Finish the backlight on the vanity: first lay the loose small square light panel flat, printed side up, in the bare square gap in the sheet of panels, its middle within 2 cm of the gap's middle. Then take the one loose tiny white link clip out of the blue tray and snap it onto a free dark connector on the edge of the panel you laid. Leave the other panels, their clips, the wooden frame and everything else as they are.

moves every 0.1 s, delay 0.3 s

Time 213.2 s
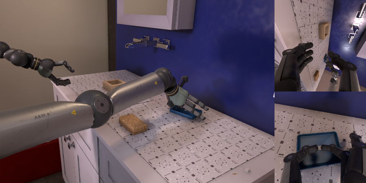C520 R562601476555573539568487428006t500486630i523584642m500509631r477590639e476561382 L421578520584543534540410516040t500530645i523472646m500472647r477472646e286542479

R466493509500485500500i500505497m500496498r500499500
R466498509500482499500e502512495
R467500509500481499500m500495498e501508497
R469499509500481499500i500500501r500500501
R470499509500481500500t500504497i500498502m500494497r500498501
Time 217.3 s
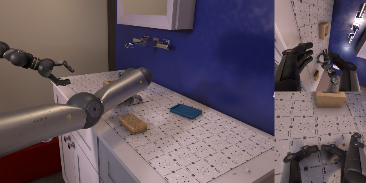C520 R490605501481572567587481545006t500486629i523590639m500510632r477589639e469565388 L420578520584543534539410516040t500530645i523472646m500472647r477472646e286542479

hold
Rt500498500m500501500r500499500
Rt500498500m500502500
Rt500495500m500504500
Rt500492501i500505497m500508500r500505497
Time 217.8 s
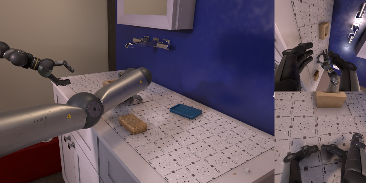C520 R490605501482572567587481545007t500486629i523591639m500510632r477589639e469565388 L420578520584543534539410516040t500530645i523472646m500472647r477472646e286542479

Rt500491501i500509493m500506499r500509494
Rt500492501i500509493r500510493
Ri500508494r500507495
Rt500495501i500506495r500506496
R499499498
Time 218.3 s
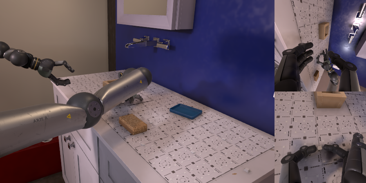C520 R490605501482572567587481545020t500480628i523595636m500517631r477595635e469565388 L420578520584543534539410516040t500530645i523472646m500472647r477472646e286542479

R499496497500503500500t500497502r500502498
R499493497498507501500t500498502r500501499
R501492497496512501500t500503501i500501499
R502492498495515501500t500505500
R503496498495517501500t500506499
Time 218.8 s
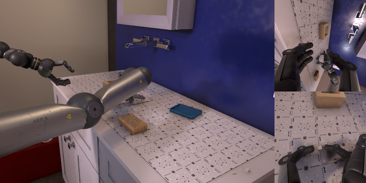C520 R490604501484572567589482542025t500475629i523602630m500518631r477602630e469567387 L420578520584543534539410516040t500530645i523472646m500472647r477472646e286542479

R504498499494518501500
R505499499494518501500
R505499499494518501500
R504501498494517501500
R503502498494517501500
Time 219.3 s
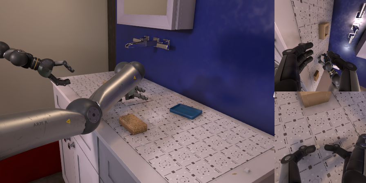C520 R493602500502579561598486515020t500480629i523601630m500518631r477603629e467568389 L420578520584543534539410516040t500530645i523472646m500472647r477472646e286542479

R501503498495516501500
R500503497495515501500e491489509
R499502497497509500500
R499499497499503500500
hold
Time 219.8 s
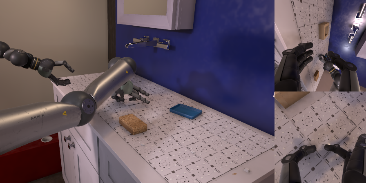C520 R495604500517585549598489485020t500481629i523601630m500518631r477603629e462564393 L420578520584543534539410516040t500530645i523472646m500472647r477472646e286542479

hold
R499499499
hold
hold
R499498499
